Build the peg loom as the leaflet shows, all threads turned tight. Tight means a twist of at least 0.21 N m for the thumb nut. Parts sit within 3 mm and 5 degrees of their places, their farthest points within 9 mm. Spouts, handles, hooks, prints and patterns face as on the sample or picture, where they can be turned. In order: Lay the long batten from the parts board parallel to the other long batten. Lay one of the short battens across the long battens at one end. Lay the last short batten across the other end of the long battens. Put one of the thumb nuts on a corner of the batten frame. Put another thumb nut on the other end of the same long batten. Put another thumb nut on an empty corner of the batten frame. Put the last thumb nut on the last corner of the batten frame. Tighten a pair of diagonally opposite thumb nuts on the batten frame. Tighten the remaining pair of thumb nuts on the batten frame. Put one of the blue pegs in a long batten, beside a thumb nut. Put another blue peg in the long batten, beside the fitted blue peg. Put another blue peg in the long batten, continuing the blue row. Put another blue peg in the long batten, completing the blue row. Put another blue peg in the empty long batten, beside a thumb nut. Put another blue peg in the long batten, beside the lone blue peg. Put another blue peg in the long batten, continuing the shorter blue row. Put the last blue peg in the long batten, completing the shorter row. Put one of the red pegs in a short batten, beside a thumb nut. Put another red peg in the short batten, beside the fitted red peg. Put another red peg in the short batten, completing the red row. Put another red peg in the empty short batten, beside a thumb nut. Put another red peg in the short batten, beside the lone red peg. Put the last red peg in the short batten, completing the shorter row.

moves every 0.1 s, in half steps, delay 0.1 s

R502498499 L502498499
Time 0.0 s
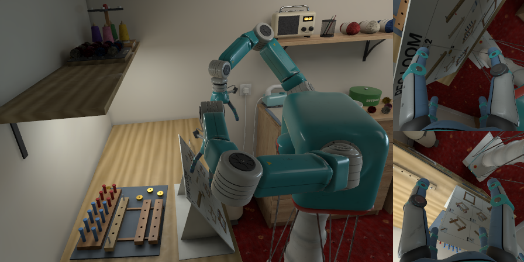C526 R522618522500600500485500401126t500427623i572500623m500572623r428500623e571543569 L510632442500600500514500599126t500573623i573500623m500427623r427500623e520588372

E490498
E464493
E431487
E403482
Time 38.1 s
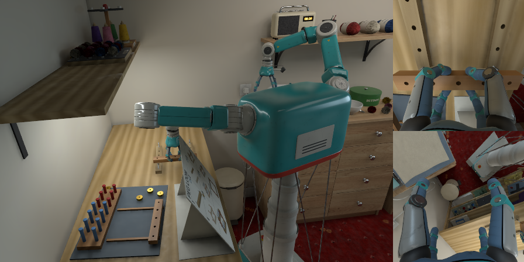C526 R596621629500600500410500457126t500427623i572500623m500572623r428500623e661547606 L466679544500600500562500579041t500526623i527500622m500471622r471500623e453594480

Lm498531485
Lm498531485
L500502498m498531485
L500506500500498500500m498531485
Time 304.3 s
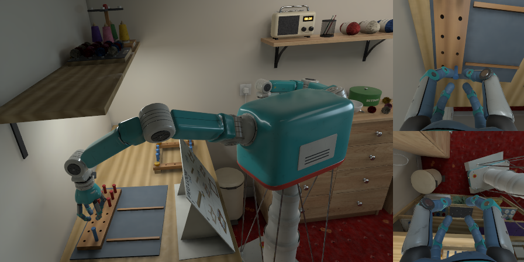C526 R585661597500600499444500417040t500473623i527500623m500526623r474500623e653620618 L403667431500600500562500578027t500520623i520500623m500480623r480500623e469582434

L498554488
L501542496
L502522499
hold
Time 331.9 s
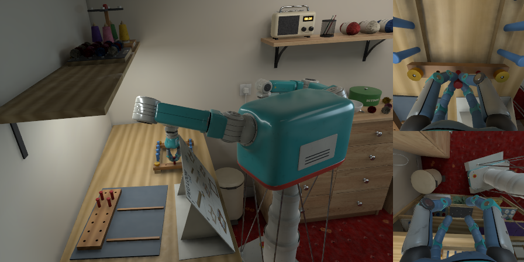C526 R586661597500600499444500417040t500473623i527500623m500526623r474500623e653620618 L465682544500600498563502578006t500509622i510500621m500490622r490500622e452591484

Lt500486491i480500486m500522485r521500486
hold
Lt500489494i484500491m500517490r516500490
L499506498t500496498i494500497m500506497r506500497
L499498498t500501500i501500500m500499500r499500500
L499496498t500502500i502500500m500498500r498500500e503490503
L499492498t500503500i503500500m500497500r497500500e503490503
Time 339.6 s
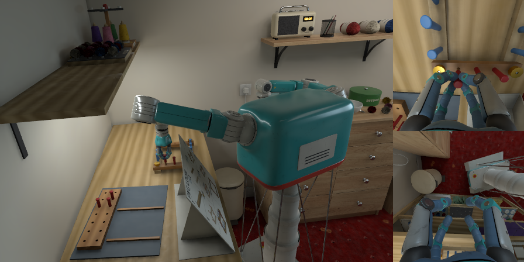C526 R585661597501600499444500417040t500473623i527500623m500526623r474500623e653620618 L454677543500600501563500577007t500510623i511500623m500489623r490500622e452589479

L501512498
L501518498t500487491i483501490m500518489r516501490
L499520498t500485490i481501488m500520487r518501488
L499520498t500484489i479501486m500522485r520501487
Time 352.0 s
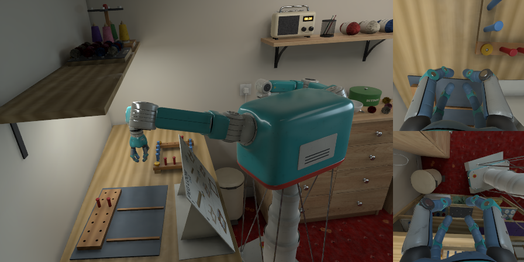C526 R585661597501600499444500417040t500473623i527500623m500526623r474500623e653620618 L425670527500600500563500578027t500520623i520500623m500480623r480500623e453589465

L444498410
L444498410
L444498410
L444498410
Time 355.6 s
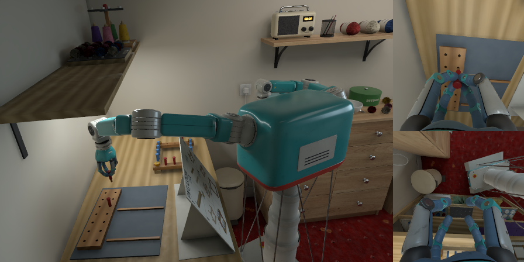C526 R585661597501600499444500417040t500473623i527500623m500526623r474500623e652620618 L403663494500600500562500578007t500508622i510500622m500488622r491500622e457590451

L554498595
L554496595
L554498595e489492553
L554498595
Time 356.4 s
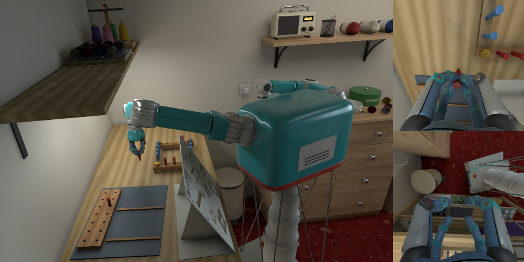C526 R585661597501600499444500417040t500473623i527500623m500526623r474500623e652621618 L426663536500600500562500578007t500508622i510500622m500488622r491500622e453588472

L553496593
L553496593502502499500
L554498595e513500586
L554498595
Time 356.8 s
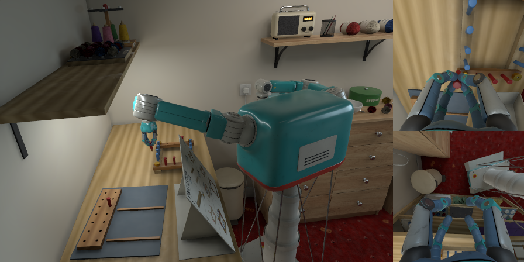C526 R585661597501600499444500417040t500473623i527500623m500526623r474500623e652621618 L437663556500600500563500578007t500508622i510500622m500488622r491500622e453589489

L556496594
L555496592
L553498593i478500485m501522485r521500486
L553502593
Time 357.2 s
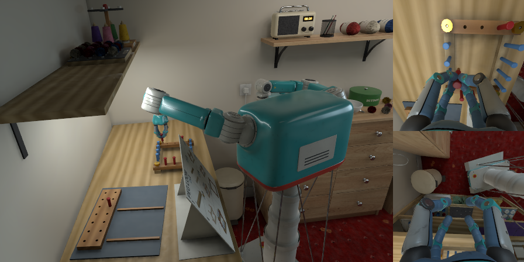C526 R585661597501600499444500417040t500473623i527500623m500526623r474500623e652621618 L449663577500600500563500578007t500508622i510500622m500488622r491500622e458590508

L549508587
L540528569
L528546546
L513548521
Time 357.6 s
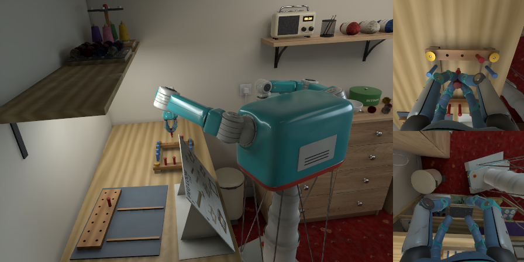C526 R585661597500600499444500417040t500473623i527500623m500526623r474500623e652621618 L459667596500600500563500578007t500508622i510500622m500488622r491500622e467596526

L504538505
L499520498
L499504498
hold
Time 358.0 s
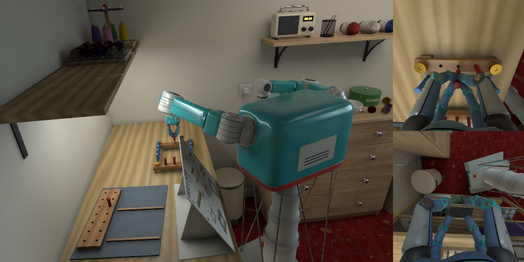C526 R585661597501600499444500417040t500473623i527500623m500526623r474500623e652621618 L461675599500600500563499578007t500508622i510500622m500488622r491500622e469602530

hold
L502500501495500504500
L504504505492500507500
L506504507493500506500
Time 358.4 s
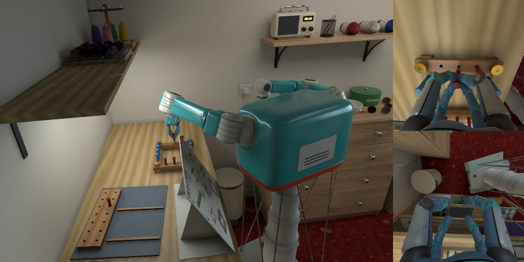C526 R585661597501600499444500417040t500473623i527500623m500526623r474500623e652621618 L461676599499600498563502578007t500508622i510500622m500488622r491500622e470602531

L503504503497500503500
L499504498
L501508498
L502510499
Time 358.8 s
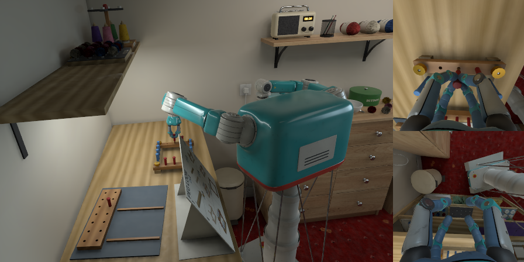C526 R585661597501600499444500417040t500473623i527500623m500526623r474500623e652621618 L461678600497600496563505577007t500508622i510500622m500488622r491500622e473604533

L502514499
L501518498
L501518498
L501522498
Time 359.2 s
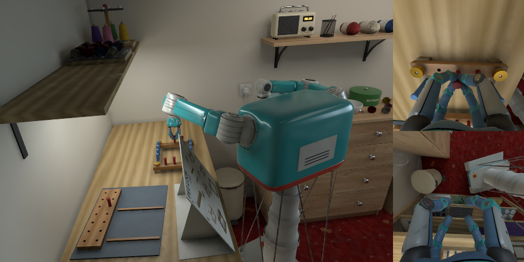C526 R585661597500600499444500417040t500473623i527500623m500526623r474500623e652621618 L461680600497600496563505577006t500508622i510500622m500488622r491500622e473605534

L499522498
L499516498
hold
L499514496498500501500
hold
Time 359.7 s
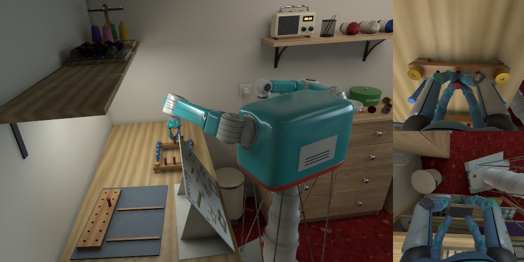C526 R585661597500600499444500417040t500473623i527500623m500526623r474500623e652621618 L461682600496600496563505577006t500508622i510500622m500488622r491500622e473607534

L501512498t500490495i483500490m501518490r516500491
L501506498t500497498i494500497m500506497r506500497
L501498498t500501500i501500500m500499500r499500500
L501494498t500502500i502500500m500498500r498500500
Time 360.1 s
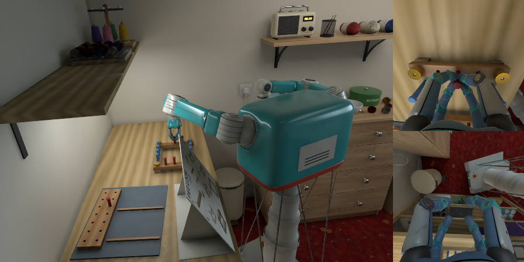C526 R585661597500600499444500417040t500473623i527500623m500526623r474500623e652621618 L461681600496600495563506577008t500509622i511500622m500487622r490500622e473606534

L501490498t500503500i503500500m500497500r497500500
L499476498t500504500i503500500m500497500r496500500
L499462496t500508500i507500500m500493500r492500500
L495450485t500508500r492500500e488462481
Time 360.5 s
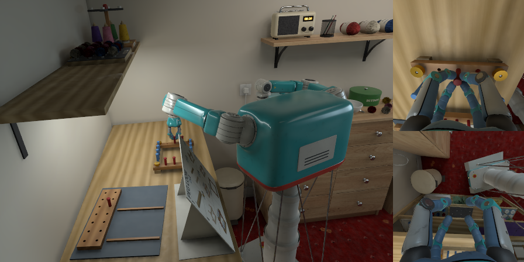C526 R585661597501600499444500417040t500473623i527500623m500526623r474500623e652621618 L461679600496600495563506577016t500513622i515500623m500484622r486500623e473605534

L488448468t500506501m500497501e478452467
L474462441r497500501
L462480415
L457492404
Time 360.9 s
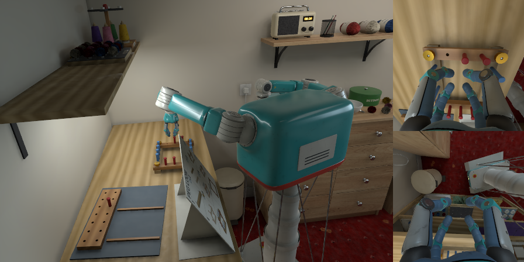C526 R585661597501600499444500417040t500473623i527500623m500526623r474500623e653620618 L457670591496600495563506577027t500520623i520500623m500480623r480500623e468596527

L454496403501500498500
L456498403
L456498403
L456498403502500499500
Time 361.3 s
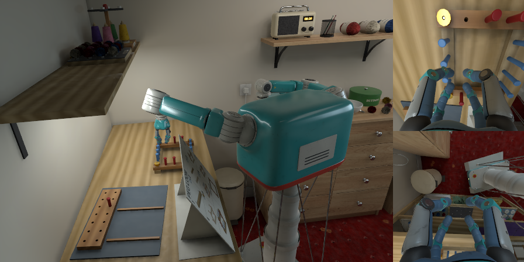C526 R585661597501600499444500417040t500473623i527500623m500526623r474500623e653620618 L447670570497600496563505577027t500520623i520500623m500480623r480500623e457591507

L456498403
L456496403
L456496403499500498500
L457498404
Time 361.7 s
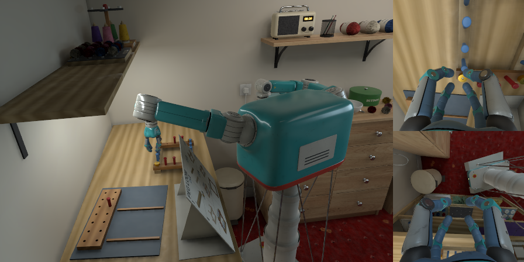C526 R585661597501600499444500417040t500473623i527500623m500526623r474500623e653620618 L438670549497600497563504578027t500520623i520500623m500480623r480500623e453590487

L456498403
L456498403502498499500
L457498404
L457498404
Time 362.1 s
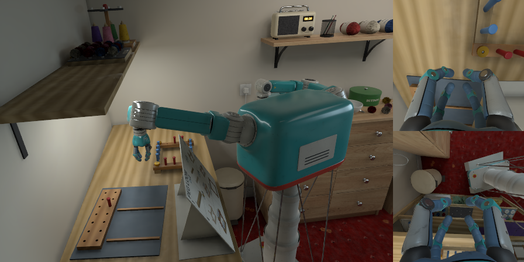C526 R585661597501600499444500417040t500473623i527500623m500526623r474500623e653620618 L428670528498600498562502578027t500520623i520500623m500480623r480500623e453589469

L455496405
L454498403501500498500
L456498403
L456498403
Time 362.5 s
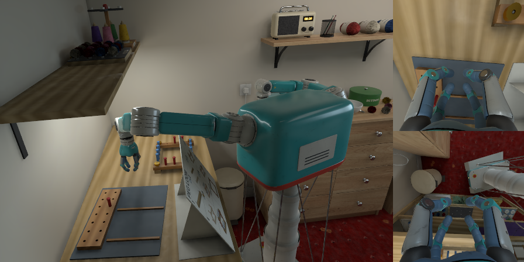C526 R585661597501600499444500417040t500473623i527500623m500526623r474500623e653620618 L418670508499600499562501578027t500520623i520500623m500480623r480500623e456589454

L457496404
L457498404502500499500
L457500404
L458506410
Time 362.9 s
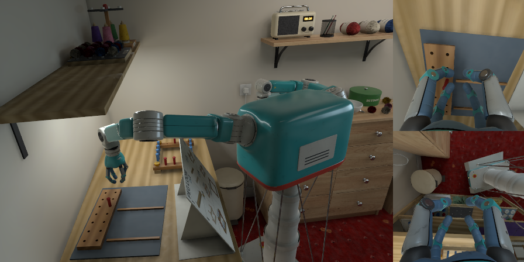C526 R585661597501600499444500417040t500473623i527500623m500526623r474500623e653620618 L409670487500600500562500578027t500520623i520500623m500480623r480500623e460589445

L463518419
L476540447
L488556474
L495552491
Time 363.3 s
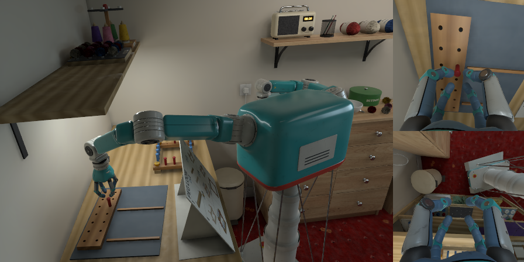C526 R585661597500600499444500417040t500473623i527500623m500526623r474500623e653620618 L402676473500600500562500578027t500520623i520500623m500480623r480500623e461590443

L499538496
L501520498
hold
hold
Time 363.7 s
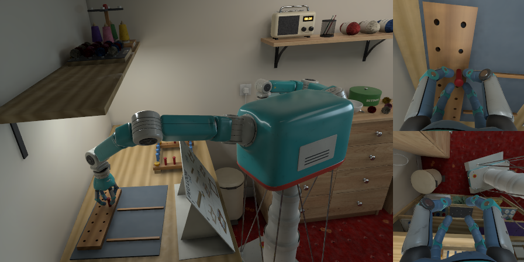C526 R585661597501600499444500417040t500473623i527500623m500526623r474500623e653620618 L402684472500600500562500578027t500520623i520500623m500480623r480500623e458592447

hold
L500496500t500496500i497500501m500504500r505500500
L501496502500502500500t500495500i496500501m500505500r506500500
L501496502500500500500t500495500i496500500m500505500
Lt500495500i494500500m500506500r506500500
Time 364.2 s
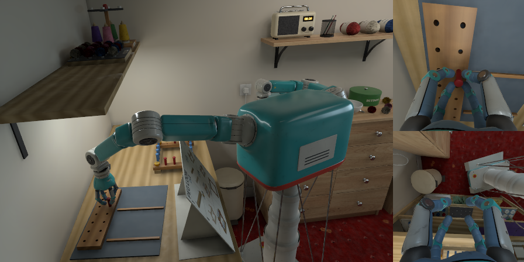C526 R585661597501600499444500417040t500473623i527500623m500526623r474500623e653620618 L402683472500600500563500578020t500517623i518500624m500483623r483500624e458592447

Lt500495500i494500500m500506500r506500500
Lt500495500i494500500m500506500r506500500
Lm500503499r503500499
L499496498t500494496i490500494m500510494r510500494
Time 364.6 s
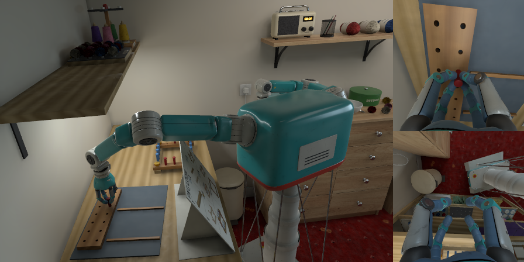C526 R585661597501600499444500417040t500473623i527500623m500526623r474500623e652620618 L402683472500600500562500578010t500512624i512500624m500488624r489500624e458592447

L499480498t500488492i482500489m500518488r518500488
L500458500t500487491i481500487m500520487r520500487
L504432505t500486491i480500486m500521486r521500486
L508416512t500485491i479500486m500522486r522500486
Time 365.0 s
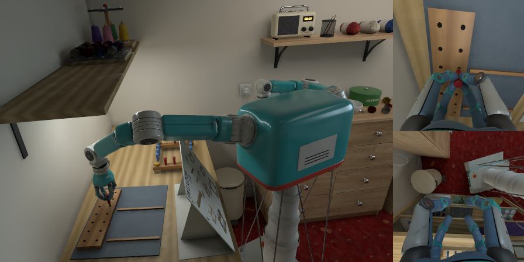C526 R585661597501600499444500417040t500473623i527500623m500526623r474500623e652620618 L402678472500600500563500578007t500510622i511500622m500490622r490500622e459591445

L515424537m500522485r522500485
L525444561
L534470584
L538488597
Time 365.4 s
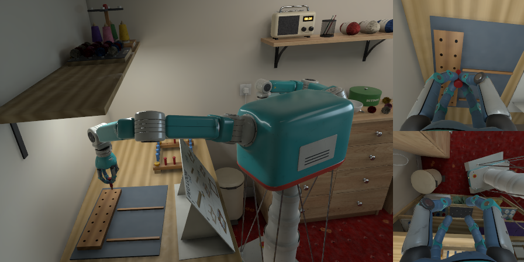C526 R585661597501600499444500417040t500473623i527500623m500526623r474500623e652620618 L406664482499600500562500578006t500510622i510500622m500490622r490500622e462588441

L539496603
L541498602
L541498602
L541498602e481498560
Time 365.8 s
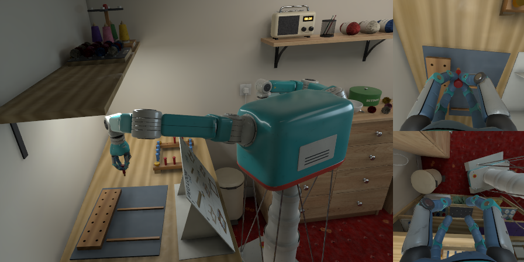C526 R585661597501600499444500417040t500473623i527500623m500526623r474500623e652620618 L414663505500600500562500578006t500510622i510500622m500490622r490500622e458589449

L539498603e482496566
L539494603
L541498601
L539498601
